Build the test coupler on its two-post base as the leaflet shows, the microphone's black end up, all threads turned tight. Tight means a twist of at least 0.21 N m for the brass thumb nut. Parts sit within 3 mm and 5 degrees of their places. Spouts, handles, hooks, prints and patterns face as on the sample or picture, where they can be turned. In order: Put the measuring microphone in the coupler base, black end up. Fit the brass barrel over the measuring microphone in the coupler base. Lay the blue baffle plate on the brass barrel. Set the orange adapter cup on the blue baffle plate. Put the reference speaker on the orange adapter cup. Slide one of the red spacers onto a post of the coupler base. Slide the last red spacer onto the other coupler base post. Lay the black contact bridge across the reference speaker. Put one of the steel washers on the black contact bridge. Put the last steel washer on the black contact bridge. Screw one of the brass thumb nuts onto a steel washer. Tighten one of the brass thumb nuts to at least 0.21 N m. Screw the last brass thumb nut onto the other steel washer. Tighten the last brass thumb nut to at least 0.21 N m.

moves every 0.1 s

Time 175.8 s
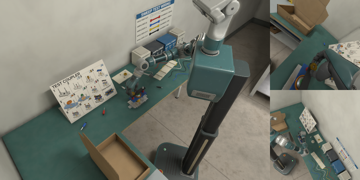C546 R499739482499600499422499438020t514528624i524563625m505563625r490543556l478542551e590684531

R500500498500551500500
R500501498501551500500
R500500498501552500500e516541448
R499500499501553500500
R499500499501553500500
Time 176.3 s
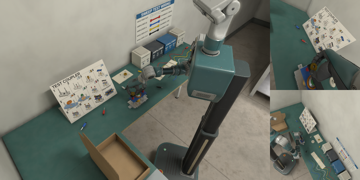C546 R499739481499600499403499526020t514528624i524563625m505563625r490543556l478542551e600704507

R499500499501553500500
R499500499501553500500e480522435
R499500499500553499500e470512451
R499500499500553499500e463506457
R499500499501548499500
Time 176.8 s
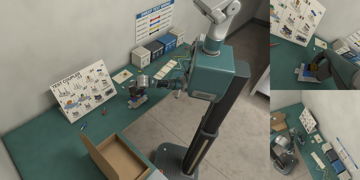C546 R499740481498600500464500593020t514528624i523563625m505563624r490543556l478542551e589713478

R499499498501540499500
R499499498501526499500
Rt506523492m501490496
R500499498500502499500
hold
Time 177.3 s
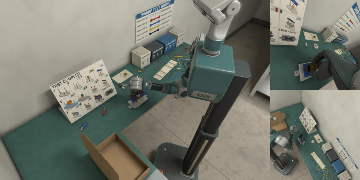C546 R499740482498600500495500600020t514528624i524563625m506563625r490543556l478542551e581713467

Rt505520494i499492497m500491497
R499500498t501509498i499497499m500496499
Rt499500500i500501500m499500500
R499499498500497499500t500499500m500501500
R499500498500492499500t500499500i500502500m500502500
R500500498501476500500t501499500i500502500m500502500e516501524
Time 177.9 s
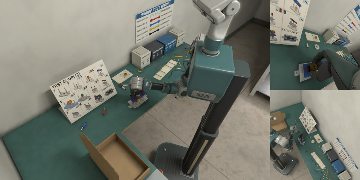C546 R498740481499600500486500599025t513525624i524565625m506566625r490543556l478542551e581714468

R501500498501458500500t501497499i500505500m500504499
R502500499500447500500t501493500i500508501m500508500r500498503l500500503
R502499499500444500500i500507500r500498506l501498505e532487562
R501499498500444501500t501497500r500499504l501497504
R501500498500444500500r500500502l500498504
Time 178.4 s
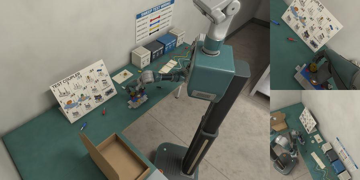C546 R498740482499600501411499546040t515519624i524573625m506574625r490541561l479540556e597709495

R501500497500444500500t500501500r500500502l500499504e510464570
R501500498500444500500
R501500499499446500500r500500502
R501499499499448500500r500500502
R501498499499450501500r500500502
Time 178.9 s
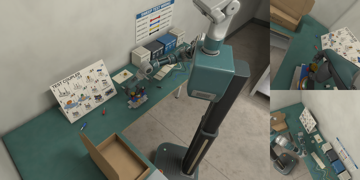C546 R499740481500600501412500452039t515520624i524574625m506574625r490541564l478539559e594689526

R500499500499451501500r500500502e471466527
R500499500499450500500r500500502e463469520
R500499500500448500500
R500498500500445500500
R500498498499444500500
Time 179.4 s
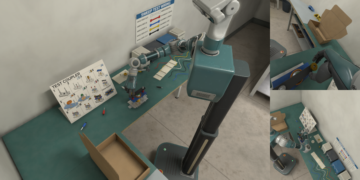C546 R499740482499600500487500401039t515520624i524574625m506574625r490540566l479539559e576678533

R500498498499444500500
R500499498500444500500e451495481
R500499499501446500500
R500499500501452500500
R501499500501464499500
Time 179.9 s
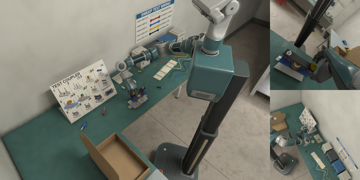C546 R498740481499600499571500430039t515520624i524574625m506574625r490540566l479539559e554676524

R501498499501481499500
hold
hold
hold
Rt500504500i500496500m500496500
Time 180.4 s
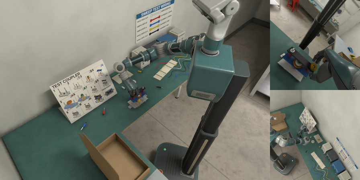C546 R498739481500600500578500437039t515520624i524574625m506574625r490540566l479539559e550675522

Rt500505500m500495500
R501500499i500496500m500495500
R501500500t500504500i500496500m500495500
R501499500501501500500t500504500i500496500m500495500
R501499499501502500500t500504500i500496500m500495500
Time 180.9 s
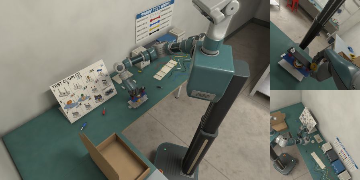C546 R499739482500600501577501436025t515527624i524567625m506566626r490540566l479539559e550675522

R501499499500505501500t500504500i500496500m501500500
R501500499500511501500t500499500i500496500
R501500499500527500500t501505499i500498500m500496499
R501500498500544500500t502513496i499495498m499491497r500500497l500500498
R501500499500553500500t502519495i498493498m499490497l501500497e541503521
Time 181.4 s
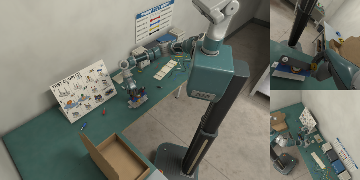C546 R499740482500600501539501408021t515528624i524564625m506565625r490540565l478539558e558677526

R501500499500554500500t503519494i498492497m500491496r500500497
R501500498500554500500t503521493i499491497m500490496r500500497l501501497
R501500498500554501500t503521493i499490497m500489495r500500497
R501500498500553501500r500500497l500500498
R500500498500552501500r500500497l500500498e540510501
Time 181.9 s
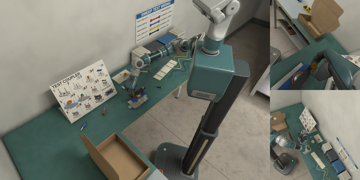C546 R499740482500600501446501416020t514529624i524564625m506565625r490540560l479540554e581677535

R500500498500550501500e536518492
R500499498500547501500r500501497l500501498
R500500498500547500500e524527479
R499500498500551500500
R499499499500554500500t504521493m499489496r499501499l500501499
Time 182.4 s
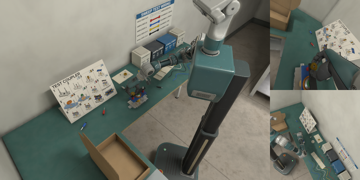C546 R499740482500600499401500489020t514529624i524564625m506565625r490541557l479541552e595690525

R499499499501555501500
R499499499501555500500
R499499500501555500500r500501499
R499499500501555500500
R499499500501554499500e471520439
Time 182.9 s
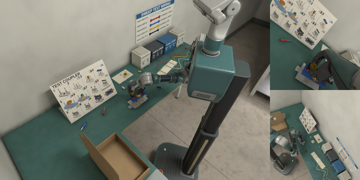C546 R499740481498600499437500577020t516528624i524564625m506563625r490542556l478542551e593710494

R499499499501551499500t502522493i498491497m500491497
R499499499501545499500
R499499499501532499500
R500499499501515499500
hold
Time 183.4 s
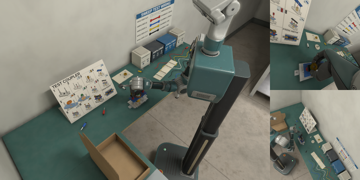C546 R499740481499600500488500599020t514528624i524563625m506564625r490543556l478542551e581713474

R500499499500500500500
hold
Rt502512497i499496499m500495498
Rt499500500i500499500m500499500
R500499500500497499500t500499500i500501500m500501500
R500499499500494499500t500499500i500502500m500502500e502499509
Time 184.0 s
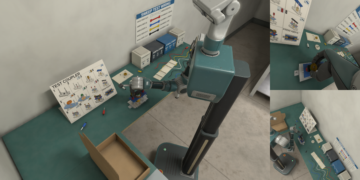C546 R499740482499600500486500599024t514525625i524564625m506565626r490543556l478542551e581713474

R500500498500482500500t501499500i500503500m500503500
R500500499500464500500t500499500i500503500m500503500
R501500499500450500500t500494499i500508500m500508500r500500503l500500502e531491553
R502499499500445501500t500494499r500499504l500499503
R502500498500445501500r500498507l501497504
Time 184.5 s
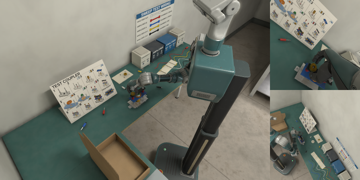C546 R499740482499600500423499563039t514519624i524573625m506573626r490542559l478541553e593709494

R501500497500445500500t501499500l501498505e517469564
R500500496500445500500r500500504l500500503
R500499497500445500500r500500502l500500503
R501499498499446500500r500500502
R501499499499449500500
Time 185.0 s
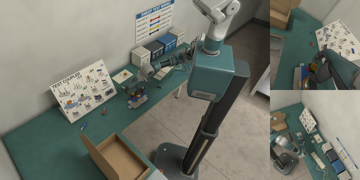C546 R499740482500600501404501471040t515519624i524573625m506574626r490541565l478539559e595691525

R501499499499452501500t500501500r500500501l501500501e477459535
R501499498499451501500e468457531
R501499499499451500500l500500501e461460523
R500498501499452500500
R500498500499452500500
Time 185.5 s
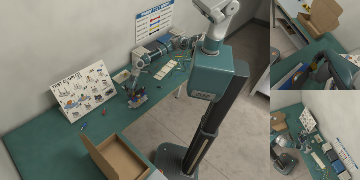C546 R499740482499600501460501408039t515520624i524573625m506574626r490541566l478539560e579672537

R500498498499450500500
R500498498500447500500
R500499498500445500500e453499481
R500499498500446499500
R500499499501450499500
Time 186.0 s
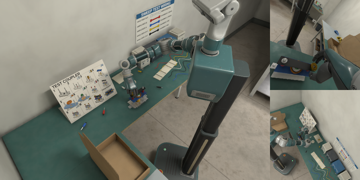C546 R498740482499600500552500415039t515520624i524573625m506574626r490541566l478539560e558673529

R501499499501457499500
R501499499501472500500
R501499500501488500500
R501499500
hold
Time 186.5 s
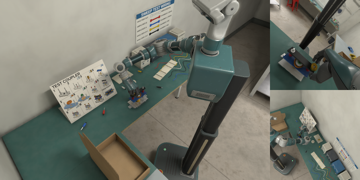C546 R499740482499600500578501437039t515520624i524573625m506574626r490541566l478539560e549672524

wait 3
R501500498
hold
hold
Rm501498499
Rt500504500i500496500m501494499
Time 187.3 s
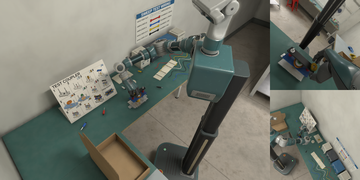C546 R499740482499600501577501437038t515520624i524573625m506573625r490541566l478539560e549672523

Rm500495500
R500499498500501500500t500504500i500496500m500496500
Rt500503500i500496500m500496500
R500499499500502500500t500503500i500496500m500495500
R501500499500505500500t500503500i500496500m500496500
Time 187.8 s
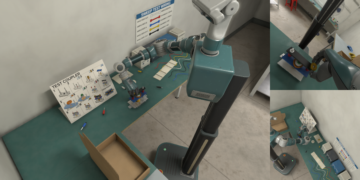C546 R498740481499600500576501435026t515526624i524567625m506566625r490541566l478539560e549672523

R501500499500511500500t500503500i500496500m500501500
R501500499500527500500t500499500i500496500m500501500e518500512
R501500499500543500500t500503499i500499500m500497499
R501500499500552500500t501512497i499496498m499493498r500500498l501500498
R501499498500554501500t502520494i498491497m499489496r500500497
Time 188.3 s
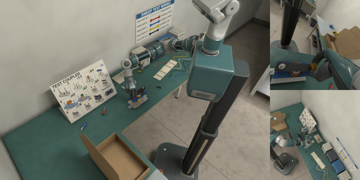C546 R499740482500600501520501402022t515528624i524564625m506565625r490541565l479539559e561673530

R500499498500554501500t502521494i498490497l501500497
R500499498500553500500m500490496r500500497e540494518
R500499498500551500500t502520494m500490496r500500497l501500497
R500500497499548501500r500500497e535506504
R500499497499547501500r500500497l500500498e540526490
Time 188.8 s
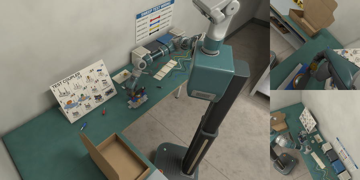C546 R498740482499600500434500425020t515528624i524563625m506563625r490540560l479539555e581673537

R500499497500548500500l500500498e540543474
R500500498500551500500t502521493r500501497l500501498e535546465
R500500499500554500500
R499499499501554500500
R499499499501555500500r499501499l500501499
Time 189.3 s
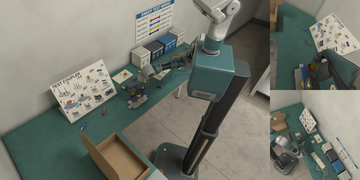C546 R499740481500600500400500508020t514528624i524563625m506564625r490541557l479540552e597695520

R499499499501555500500
R499499499500555500500
R499499499500555500500t503521493r500501499l500501499
R500499499500555499500e471519442
R500499499501551498500
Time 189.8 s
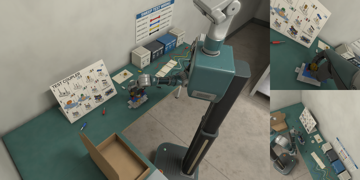C546 R499740481498600499452500588020t514528624i524563625m506563625r490542556l478542551e590712488

R499499499501544498500e467505459
R500499498500532499500
R500499498500516499500
hold
hold
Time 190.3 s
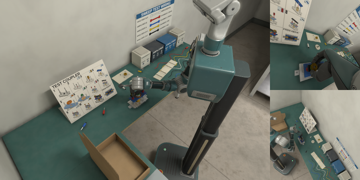C546 R499740482499600500487500599020t514528624i524563625m506564625r490542556l478542551e581713475

Rt503516495i499494498m500493497
R500499498500498500500t501506499i500498499m500497499
R500499498500496500500t500499500i500501500m500501500
R500499498500490499500t500499500i500502500
R500499498500473499500t500499500i500502500m500502500
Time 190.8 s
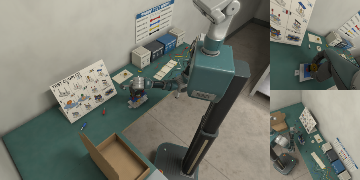C546 R498740482499600500476500597025t513525624i524564625m506565625r490542556l478542551e582713477

R501500498500456499500t500499500i500503500m500503500e527494547
R502500498501447500500t500496500i500506501m500506500r500499501l500499501
R502501498500445500500t501494500i500508501m500507500r500497503
R502500498500445500500r500498506l501498505e521472564
R501500497500445500500t501498500m500503500l501499504
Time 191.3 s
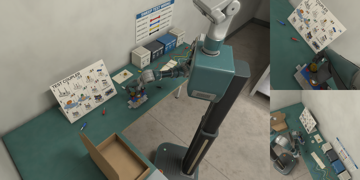C546 R498740482499600501407499537039t514519624i524573626m506573625r490540560l478540554e595705505

R501500497500445500500t501500500
R501500498499446499500r500500502l501499503
R501500499499449500500t500501500r500500502
R501499499499451500500r500500502l500499502
R501499498499452500500r500500502l500500502e472458532
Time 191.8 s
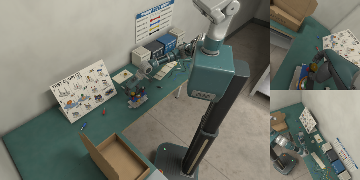C546 R499740481500600501415500447039t515520624i524573626m506574625r490540564l479539558e592685530

R500499499499452500500r500500502e463457527
R500500501500453500500e462467516
R500499501500453500500
R501499499499452500500
R501498498499449500500
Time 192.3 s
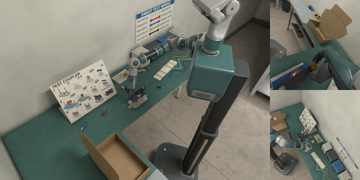C546 R499740482499600501485500401039t515520624i524573626m506574625r490540566l479539559e574672536

R500498498500447500500
R500499499500446499500e453498479
R500499499501447499500
R500499499501452500500
R501499499501462499500
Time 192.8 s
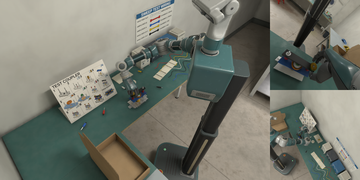C546 R498740481498600500569501428039t515520624i524573626m506574625r490540566l479539559e553672526

R501499500501478499500
hold
hold
hold
Rt500503500i500496500m500497500
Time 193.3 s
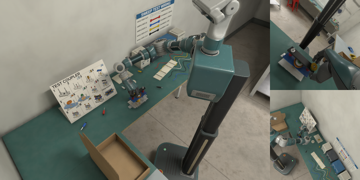C546 R498740482499600500578501437039t515520624i524573626m506574625r490540566l479539559e549672523

Rt500505500i500494500m500496500
R501499498i500494500m500496500
R501499498500501500500t500504500i500494500m500496500
Rt500504500i500494500m500496500
R501499499500502500500t500504500i500494500m500496500
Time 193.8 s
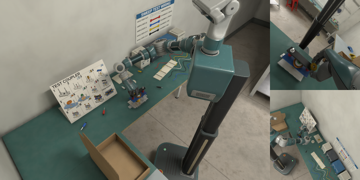C546 R498740481499600500577501436025t515526624i524565626m506567625r490540566l479539559e549672523

R500499499500505500500t500501500i500499499m500496500
R500500499500511500500t500499500m500496500
R501500499501527501500m500495500
R501500499501544501500t501506499i499495499m500498499e532502521
R501500499500553500500t501515496i498490498m500495497r500501498l500501498
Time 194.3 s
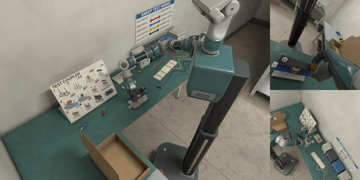C546 R498740481499600501539502408023t514526624i524564625m506564625r490540566l479539559e557673528

R501499499499555500500t502523493i498487496m500491495r500500497l501500497
R501500499500554501500t503523493i498487496m500490496r500500497l501500497
R501500498500554501500t504522493r500500497l501500497
R501499498500552501500r500500497
R501500498499549501500t505522493r500500497l500500498e535505504
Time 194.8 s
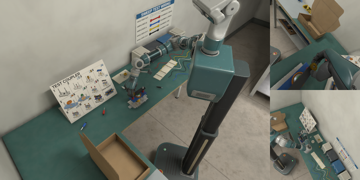C546 R498740482500600501447501415021t513528624i524563625m506564625r490540561l479539555e578672537

R500500497499547501500r500500497l500500498e537523491
R500499497500547500500e539540476
R500499498500550500500r500501498l500501498e534546467
R500500498501553500500
R500500498501554501500
